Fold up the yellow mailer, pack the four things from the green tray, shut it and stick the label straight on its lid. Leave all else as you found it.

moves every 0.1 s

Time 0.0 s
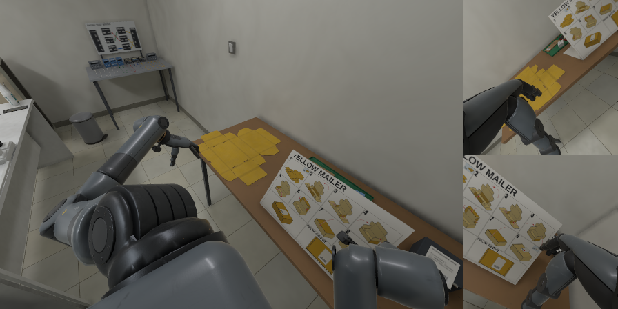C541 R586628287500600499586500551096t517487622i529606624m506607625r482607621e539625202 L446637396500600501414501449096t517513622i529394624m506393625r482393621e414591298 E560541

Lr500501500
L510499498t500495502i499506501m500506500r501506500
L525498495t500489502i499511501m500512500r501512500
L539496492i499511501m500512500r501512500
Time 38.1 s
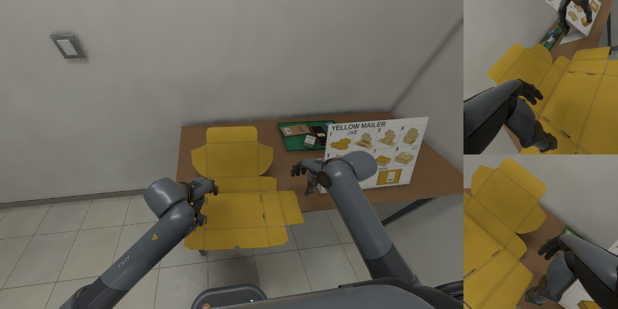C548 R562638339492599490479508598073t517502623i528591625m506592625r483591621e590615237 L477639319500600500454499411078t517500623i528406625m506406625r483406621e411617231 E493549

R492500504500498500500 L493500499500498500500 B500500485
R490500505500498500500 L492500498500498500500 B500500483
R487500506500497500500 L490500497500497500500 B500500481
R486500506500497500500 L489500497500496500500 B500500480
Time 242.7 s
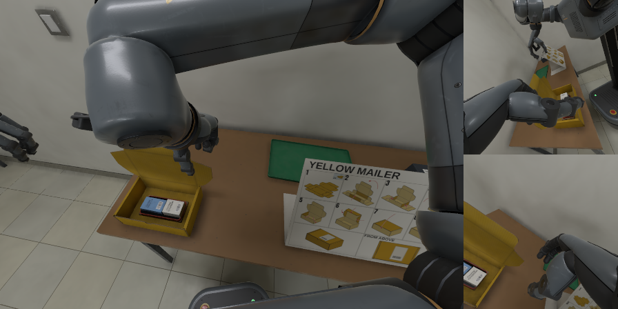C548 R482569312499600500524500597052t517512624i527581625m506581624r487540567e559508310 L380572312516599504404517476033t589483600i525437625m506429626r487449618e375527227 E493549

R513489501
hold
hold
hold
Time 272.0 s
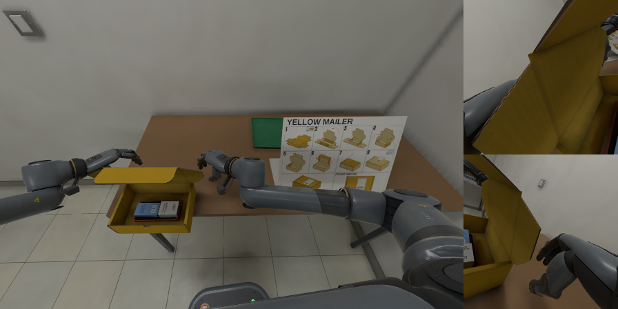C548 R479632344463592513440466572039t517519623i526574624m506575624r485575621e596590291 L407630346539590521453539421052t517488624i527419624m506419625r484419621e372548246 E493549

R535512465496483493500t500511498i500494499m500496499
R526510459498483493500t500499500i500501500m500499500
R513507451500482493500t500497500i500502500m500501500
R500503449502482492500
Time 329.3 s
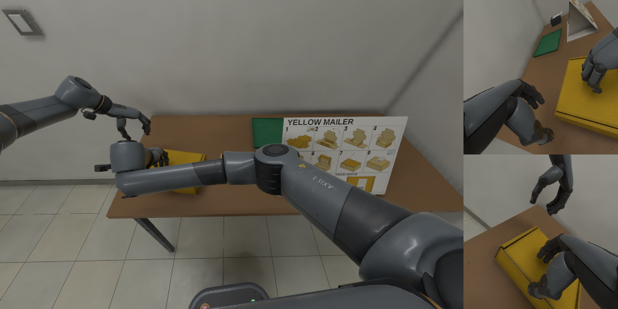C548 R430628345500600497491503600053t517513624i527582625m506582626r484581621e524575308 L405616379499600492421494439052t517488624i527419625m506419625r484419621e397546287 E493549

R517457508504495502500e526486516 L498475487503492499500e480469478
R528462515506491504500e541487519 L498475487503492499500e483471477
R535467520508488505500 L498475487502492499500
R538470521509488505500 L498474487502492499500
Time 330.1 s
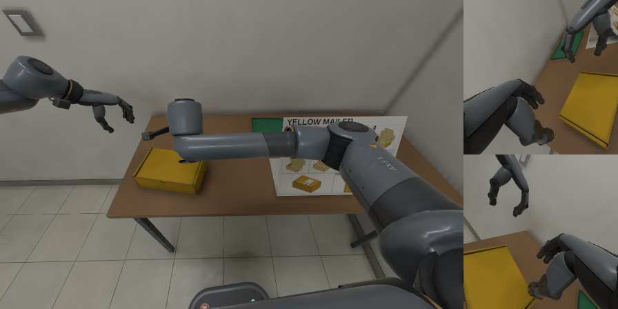C548 R456599361486597518462478590052t517513624i527581625m506581625r484581621e563567317 L403594368502600499438501421052t517488624i527419625m506419625r484419621e384525267 E493549

R538472521509488506500e551488490 L497475487502492499500
R539473521509488505500 L498475487502492499500
R539471522510487505500 L498476487502492499500
R539473521509487505500 L497478488502493500500e493498478
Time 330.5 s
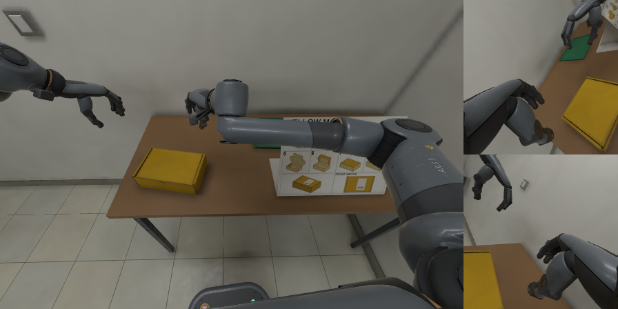C548 R472586370474592528448462577052t517513624i527581625m506581625r484581621e584562312 L402583363503600503448504414052t517488624i527419625m506419625r484419621e381520256 E493549

R538473521509488505500 L497479490502494500500e494499481
R536474521508488505500 L497481491502494499500
R533476519508489505500 L498482491501494499500
R530479517507490504500 L498484491501495499500
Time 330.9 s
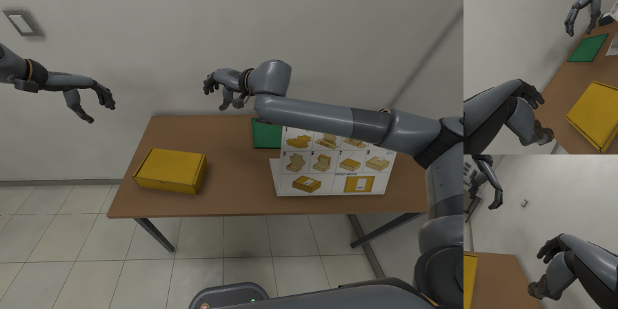C548 R488575379462586534439449561052t517513624i527581625m506581625r484581621e599555304 L400575359503600506457507410052t517488624i527419625m506419625r484419621e379520248 E493549

R525483514506492503500 L499486492501496500500
R520485512505494503500 L499488494501496500500
R512492507502496502500 L499493497
R504497503
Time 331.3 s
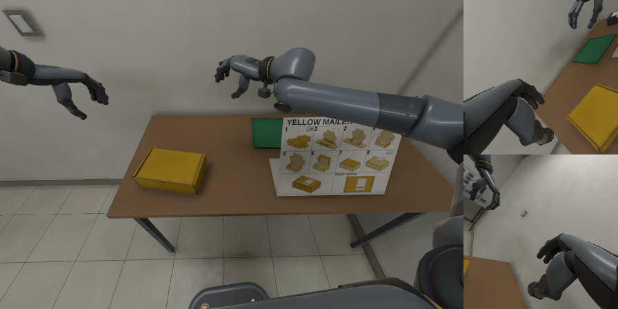C548 R496569384455582536436443551052t517513624i527581625m506581625r484581621e603547300 L400570356503600508462509408052t517488624i527419625m506419625r484419621e378519244 E493549

R500500501500500500500 L500500500
hold
hold
hold
hold
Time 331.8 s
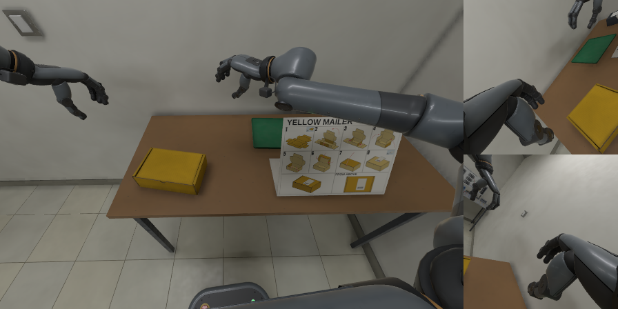C548 R496569384455582536436443551052t517513624i527581625m506581625r484581621e603547300 L400570356503600508462509408052t517488624i527419625m506419625r484419621e378519244 E493549

L500499499
L501498499
L501498499
hold
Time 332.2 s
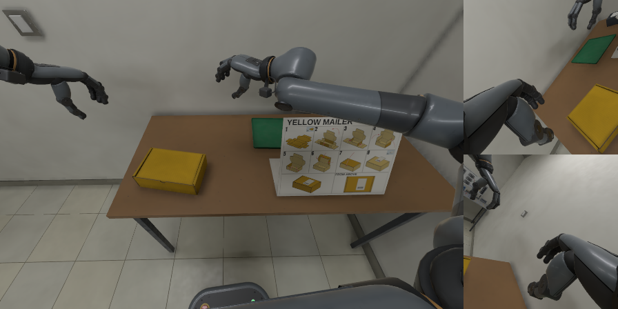C548 R496569384455582536436443551052t517513624i527581625m506581625r484581621e603547300 L400570356503600508462509408052t517488624i527419625m506419625r484419621e378519244 E493549

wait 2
Rt500498501i500503501m500501500
Rt500491501i501510501m500506500r501491498
Rt500482500i502517500m500515501r502470483
Rt500478498i502518499m500522500r503462463
Rt500482497i502516497m500520499r502469452
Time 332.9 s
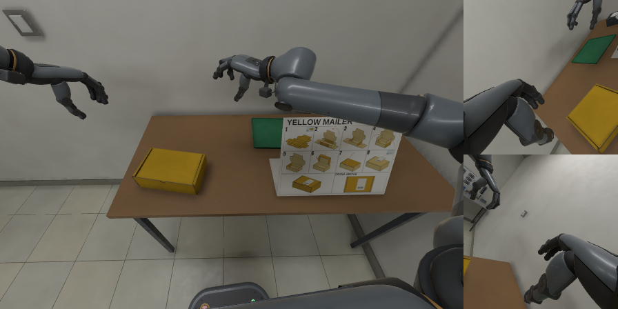C548 R496569384455582536436443551082t517497624i528597626m506595626r487553605e603547300 L400570356503600508462509408052t517488624i527419625m506419625r484419621e378519244 E493549

Ri501509498r500487463
hold
Rr500500493
hold
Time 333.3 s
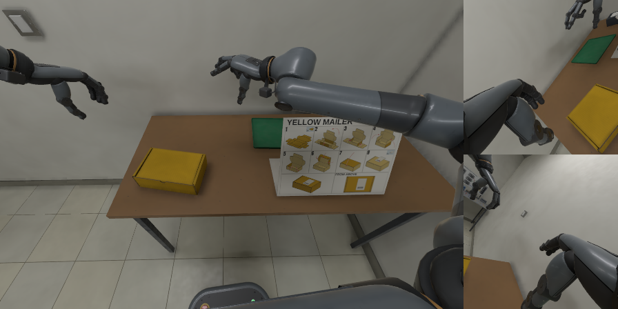C548 R496569384455582536436443551096t517487622i529606624m506607624r487540567e603547300 L400570356503600508462509408052t517488624i527419625m506419625r484419621e378519244 E493549

hold
hold
B498500496
B492500486
B483500472
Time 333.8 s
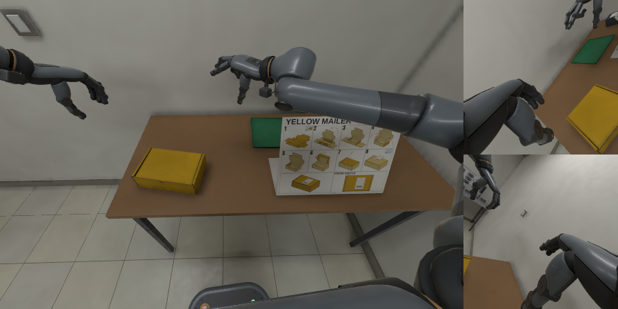C548 R496569384455582535436443551096t517487622i529606623m506607624r487540567e604547299 L400570356503600508462508408052t517488624i527419625m506419625r484419621e379519243 E493549

R503498498 L502498498 B474501457
L504497497 B467502445
R504498497 B462502435
B457503430
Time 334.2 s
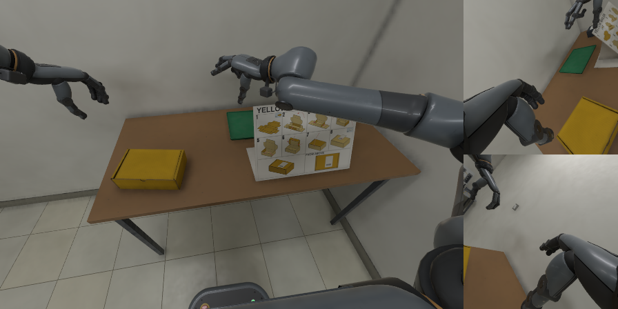C548 R496569384455582535436443551096t517487622i529606623m506607624r487540567e603546299 L401570356503600508462509408052t517488624i527419625m506419625r484419621e378519244 E493549

L500500500 B455503426
B453503424
B454503426
B456503429
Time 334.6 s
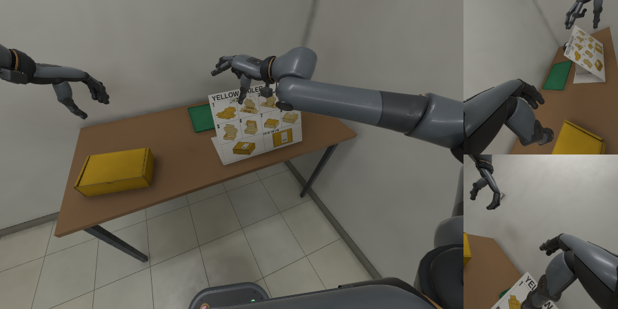C548 R496569384455582536436443551096t517487622i529606623m506607624r487540567e603546300 L401570356503600508462509408052t517488624i527419625m506419625r484419621e378519244 E493549

B460503435
B466502445
L498501501 B472502457
L497501501 B480501469
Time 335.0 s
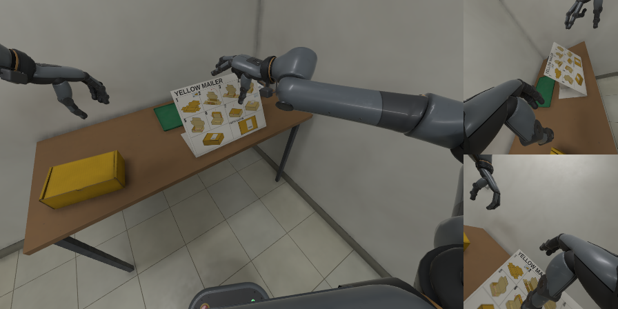C548 R496569384455582536436442551096t517487622i529606623m506607624r487540567e603547300 L401569356503600508462509408052t517488624i527419625m506419625r484419621e378519245 E493549

R497501501 L497501500 B488501483
R497501502 L497501500 B497501495
B506501498
R498501502 B515500494
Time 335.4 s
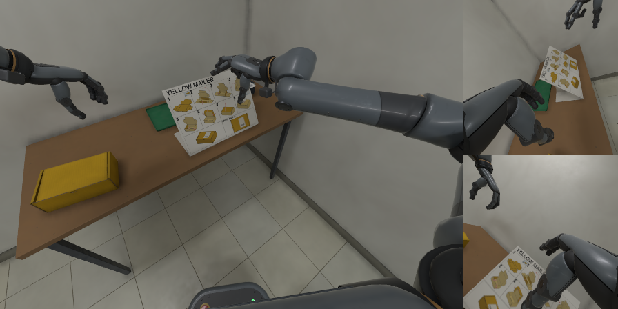C548 R496568385455582536436442551096t517487622i529606623m506607624r487540567e603547301 L400569356503600508462509408052t517488624i527419625m506419625r484419621e378519245 E493549

L500502503 B524500489
B532500485
B540500482
B547499478
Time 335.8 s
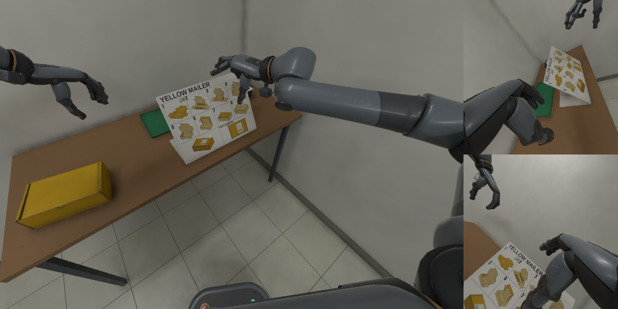C548 R496569384455582536436443551096t517487622i529606623m506607624r487540567e603547300 L400569356503600508462509408052t517488624i527419625m506419625r484419621e378519244 E493549

R500501502 L500501502 B553499477
B558499477
B563499477
B566498474
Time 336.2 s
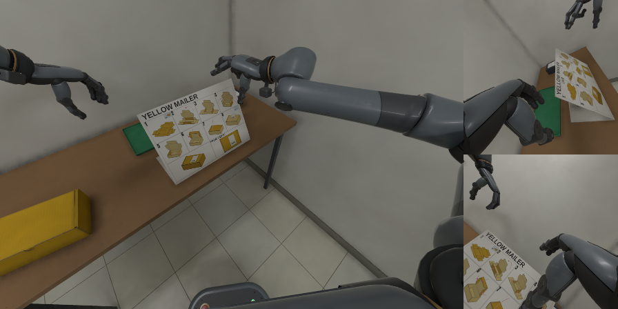C548 R496569384455582536436443551096t517487622i529606623m506607624r487540567e604547300 L400570356503600508462509408052t517488624i527419625m506419625r484419621e378519244 E493549

B568498473
B569498474
B569498476
B568498475
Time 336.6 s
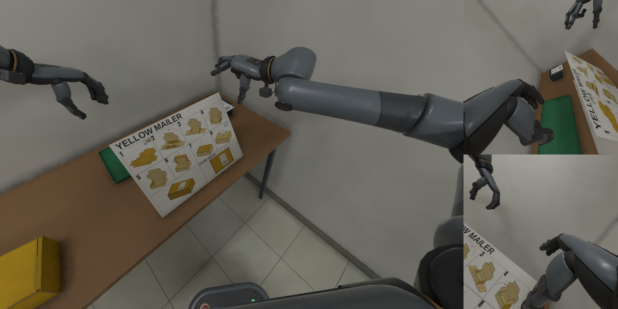C548 R496569384455582536436443551096t517487622i529606623m506607624r487540567e603547300 L400570356503600508462509408052t517488624i527419625m506419625r484419621e378519244 E493549

B565498476
B562498479
B557499481
B552499483
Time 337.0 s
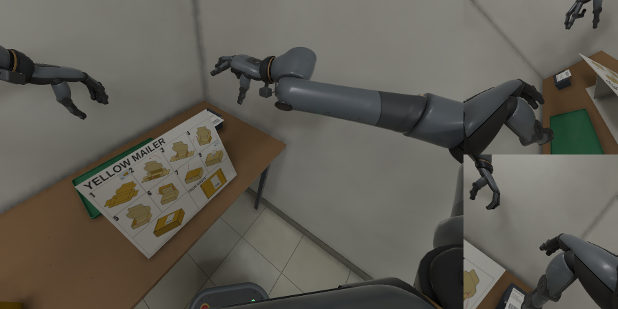C548 R496569384455582535436443551096t517487622i529606623m506607624r487540567e603547299 L400570356503600508462508408052t517488624i527419625m506419625r484419621e378519243 E493549

B545499485
B538499486
B529499490
B521499494
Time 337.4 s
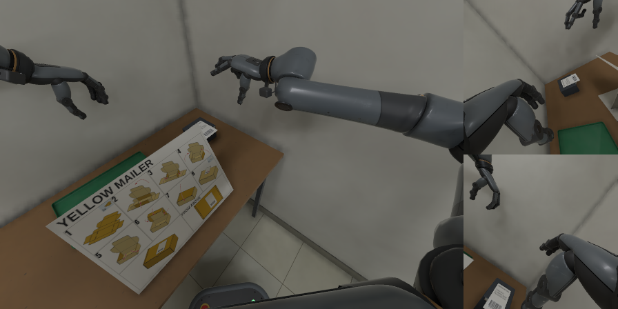C548 R496569384455582535436443551096t517487622i529606623m506607624r487540567e604547299 L400570356503600508462508408052t517488624i527419625m506419625r484419621e378519243 E493549

B513499497
hold
hold
hold
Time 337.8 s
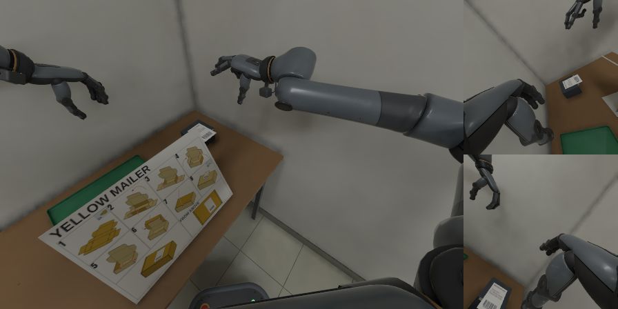C548 R496569384455582535436443551096t517487622i529606623m506607624r487540567e604547299 L400570356503600508462508408052t517488624i527419625m506419625r484419621e378519244 E493549

L500499499
hold
hold
hold
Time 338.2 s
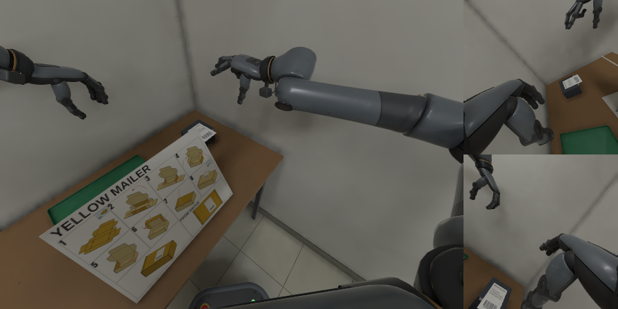C548 R496569384455582535436443551096t517487622i529606623m506607624r487540567e603547300 L400570356503600508462509408052t517488624i527419625m506419625r484419621e378519244 E493549

hold
hold
hold
hold
hold
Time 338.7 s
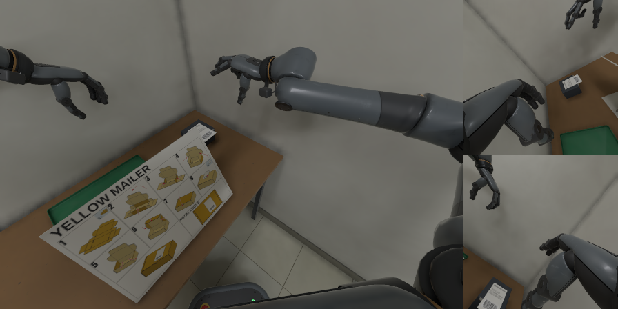C548 R496569384455582536436443551096t517487622i529606623m506607624r487540567e603547300 L400570356503600508462509408052t517488624i527419625m506419625r484419621e378519244 E493549

hold
hold
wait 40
R497513501t500512502i500495501m500494500
R495528503499500499500t500517502i499490501m500489500
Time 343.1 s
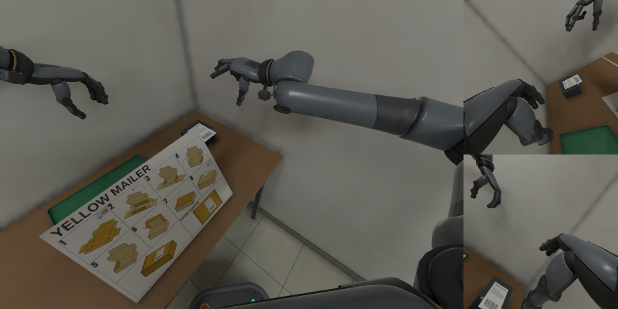C548 R495573385455582535436443551095t517492623i529603624m506604624r487540567e603548300 L400570356503600508462509408052t517488624i527419625m506419625r484419621e378519244 E493549

R493538504498500498500t500517501i499489501m500487500
R491541505t500512500i499488500m500487500
R491544504499500498500t500512500i499488500m500488500
R491545504499500498500t500514500i499488500m500488500
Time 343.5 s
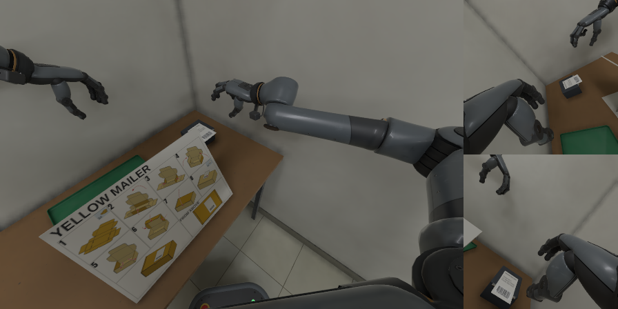C548 R492591386458584533434446552061t517510624i527588625m506588624r487540567e599559303 L400570356503600508462509408052t517488624i527419625m506419625r484419621e378519244 E493549

R492543504499500498500t500516500i499488500m500488500
R492541504499500499500i499488500m500488500
R493537504499500499500t500502500i499488500m500488500
R494533504499501499500t500501500i500495500m500495500
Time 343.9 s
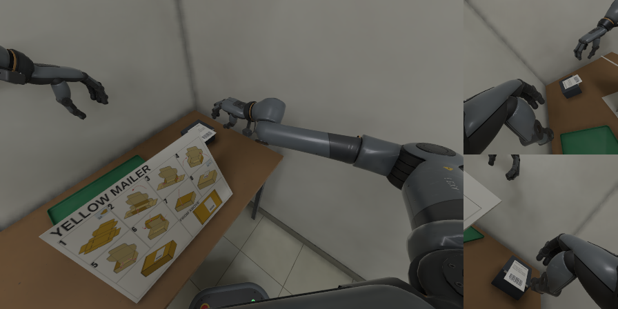C548 R489608388460586532433449553035t517521624i526573625m506573624r487540567e594570304 L400570356503600508462509408052t517488624i527419625m506419625r484419621e378519244 E493549

R494528503499501499500t500502500i500495500m500495500
R495523502499500499500t500503500
R497513501i500497500
Rt501511497i499492498m500494498r500500498
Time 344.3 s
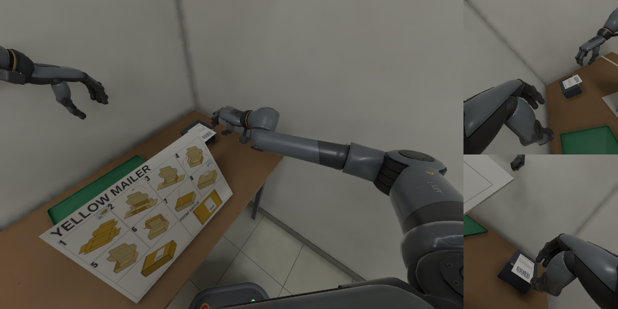C548 R487616389461587531432450554030t517524624i526570625m506570624r487540567e590576304 L400570356503600508462509408052t517488624i527419625m506419625r484419621e378519244 E493549

Rt500501500i500499500m500499500r500501500
Rt500499500i500501500r500500501
Rr500500501
R500500500
hold
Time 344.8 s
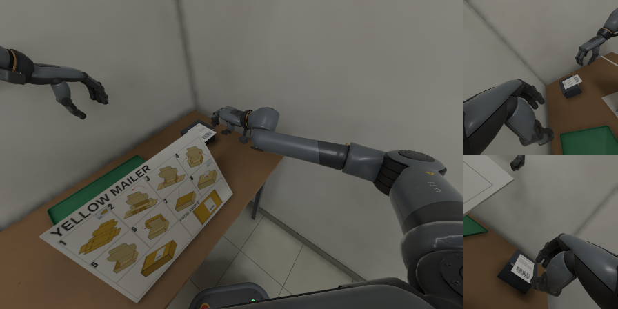C548 R487616389461587531432450554028t517524623i526569625m506569624r487540567e590576304 L400570356503600508462509408052t517488624i527419625m506419625r484419621e378519244 E493549

hold
hold
R499515500505500505500
R498530500509500510500
R499538500510500513500
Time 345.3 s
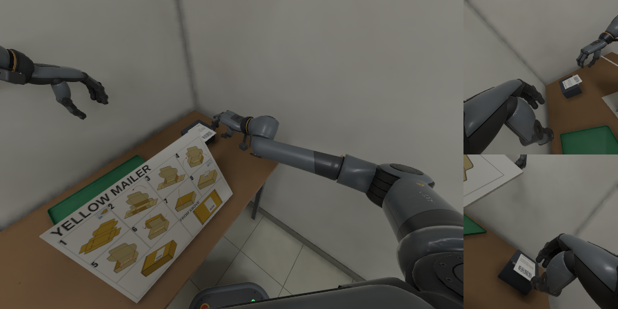C548 R486622389455582536436442550029t517524623i526570625m506569624r487540567e588587300 L400570356503600508462509408052t517488624i527419625m506419625r484419621e378519244 E493549

R499534502511500514500
R497528502512501514500
R495520503512501514500
R494514505511500514500
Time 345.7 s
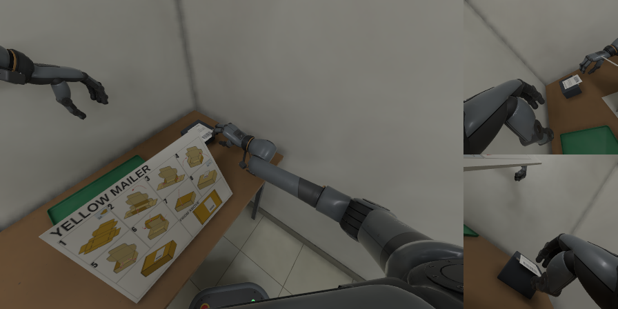C548 R484633390440564548450423539029t517524623i526570625m506569624r487540567e577605290 L400570356503600508462509408052t517488624i527419625m506419625r484419621e378519244 E493549

R492511507510500514500
R487508511508501511500
R482505514505501506500
R482502514503500502500
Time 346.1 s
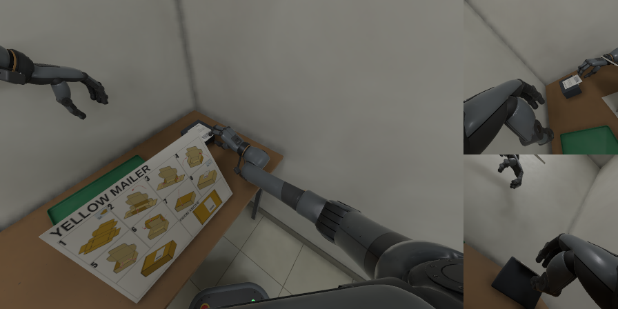C548 R479636395431548554463412530029t517524623i526570625m506569624r487540567e563607291 L400570356503600508462509408052t517488624i527419625m506419625r484419621e378519244 E493549

R485501511
R492500506
hold
hold
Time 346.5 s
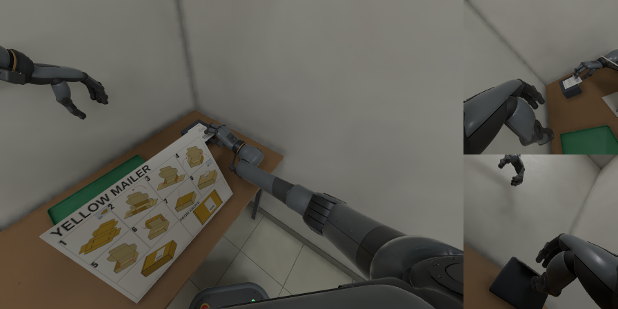C548 R475636398431547555463412529029t517524623i526570625m506569624r487540567e557605295 L400570356503600508462509408052t517488624i527419625m506419625r484419621e378519244 E493549

hold
Rt500502500i500498500m500498500
Rt500505500i500496500m500496500
Ri500496500m500495500
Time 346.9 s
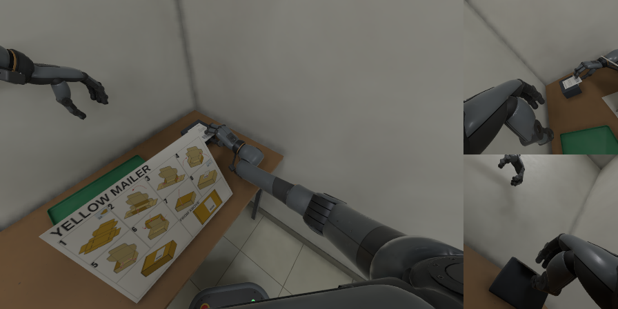C548 R475636398431547555463412529023t517527623i525567625m506567624r487540567e557605295 L400570356503600508462509408052t517488624i527419625m506419625r484419621e378519244 E493549

Rt500504500i500495500m500495500
Rt500503500i500495500m500495500
R500500500t500503500i500495500m500495500
Rt500503500i500495500m500495500
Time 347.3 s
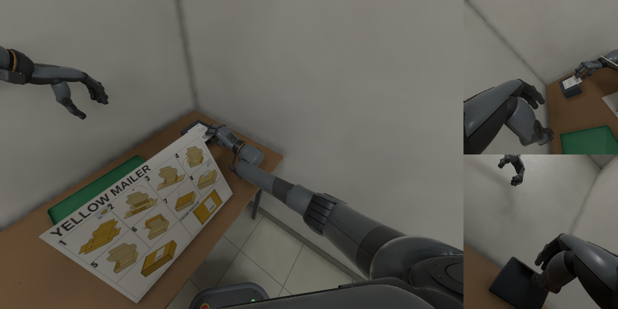C548 R475636398431547555463412529014t517531623i525562625m506561624r487540567e557605295 L400570356503600508462509408052t517488624i527419625m506419625r484419621e378519244 E493549

Rt500503500i500495500m500495500
Rt500503500i500495500m500495500
Rt500504500i500495500m500495500
Ri500495500m500495500
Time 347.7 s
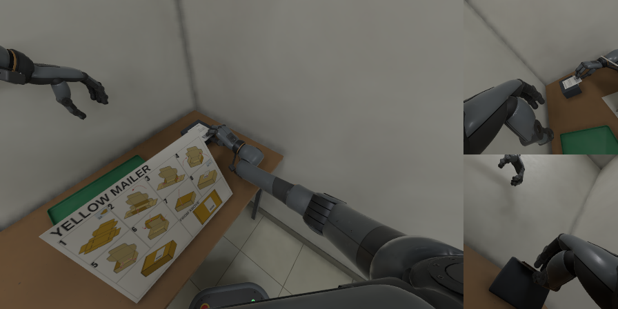C548 R475636398431547555463412529004t517535623i524556625m506555625r487540567e557605295 L400570356503600508462509408052t517488624i527419625m506419625r484419621e378519244 E493549

Rt500504500i500495500m500496500
Rt500504500m500497500
Rt499500500i500499500m500499500
Rt500504499i500498499m500498499r500500499
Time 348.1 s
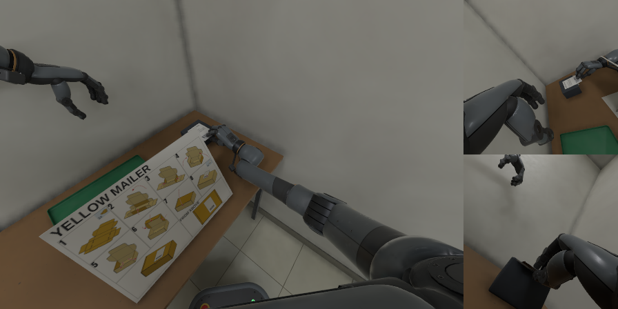C548 R475636398431547555463412529001t517536624i524553625m506553625r487540567e557605295 L400570356503600508462509408052t517488624i527419625m506419625r484419621e378519244 E493549

Rt501507497i500496498m500496497r500500497
hold
Rt501508498i500495499m500495498r500500497
Rr500500497
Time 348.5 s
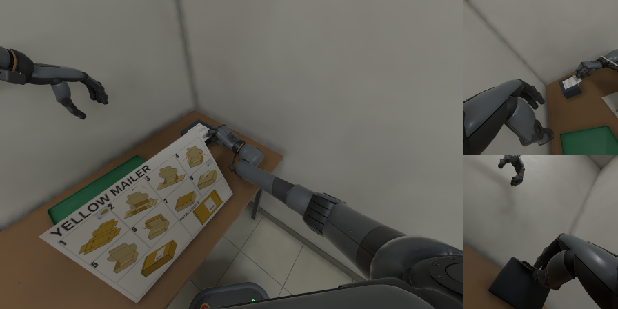C548 R475636398431547555463412529000t517537623i524552625m506552624r487540563e557605295 L400570356503600508462509408052t517488624i527419625m506419625r484419621e378519244 E493549

Rr500500497
Rr500500497
Rr500500497
hold
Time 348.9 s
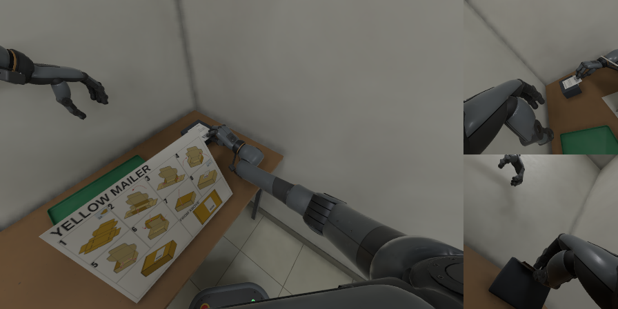C548 R475636398431547555463412529000t517537624i524552625m506552625r487540560e557605295 L400570356503600508462509408052t517488624i527419625m506419625r484419621e378519244 E493549

R500499500r500501497
R501492500
R501483500
R503473498
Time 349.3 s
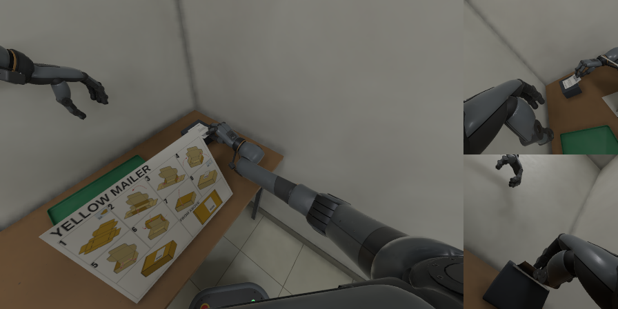C548 R475631398431547555463412529000t517538623i524551625m506551624r487541557e560605294 L400570356503600508462509408052t517488624i527419625m506419625r484419621e379519244 E493549

R505465496r500501499
R508459494
R510455492
R511454490499500500500
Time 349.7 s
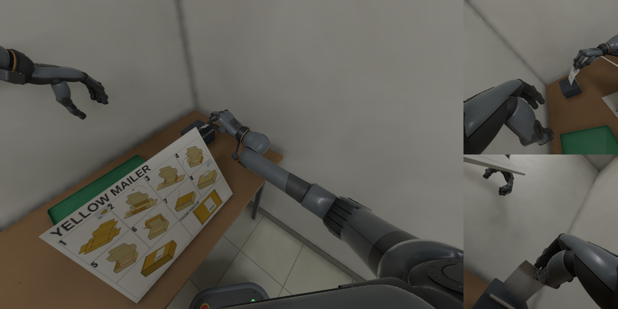C548 R478613395431547555463412529000t517538623i524551625m506551624r487542556e569605292 L400570356503600508462509408052t517488624i527419625m506419625r484419621e378519244 E493549

R512452490498500498500
R512451491497500496500
R510451491496500495500
R509450492494499493500
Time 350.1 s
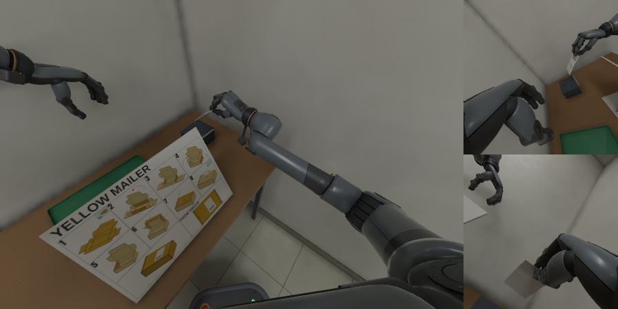C548 R483593391435555552457416534000t517538623i524551625m506551624r486542556e581600292 L400570356503600508462509408052t517488624i527419625m506419625r484419621e378519244 E493549

R509451492493500492500
R508451492493502492500
R506452493494504493500
R501457495495508494500
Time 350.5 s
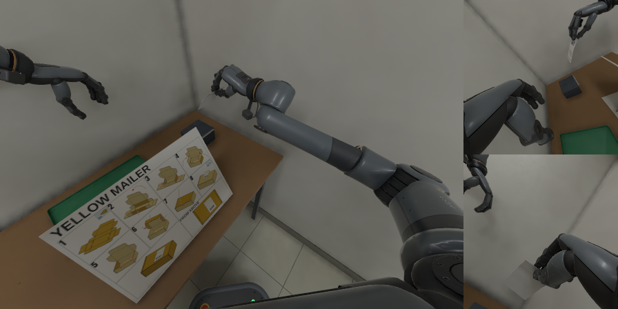C548 R486573389444566549450425544000t517538623i524551625m506551624r486542556e592582299 L400570356503600508462509408052t517488624i527419625m506419625r484419621e378519244 E493549

R496465497496513495500
R492474499497517497500
R490481501498518498500
R489486502499518499500
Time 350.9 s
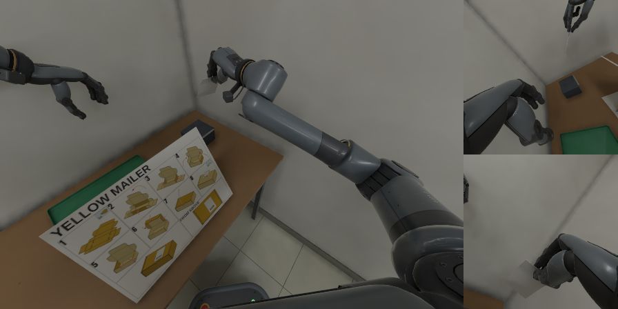C548 R484562389459571558459429558000t517538623i524551625m506551624r486542556e584583304 L400570356503600508462509408052t517488624i527419625m506419625r484419621e378519244 E493549

R489488502500517500500
R493493501500511500500
hold
hold
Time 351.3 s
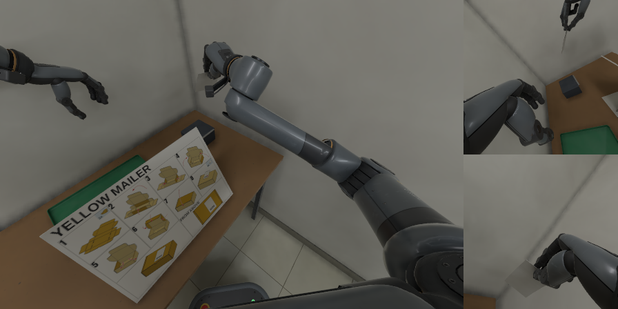C548 R481560389467571562467430563000t517538623i524551625m506551624r486542556e576585306 L400570356503600508462509408052t517488624i527419625m506419625r484419621e379519244 E493549

R501500500
hold
hold
B498500500
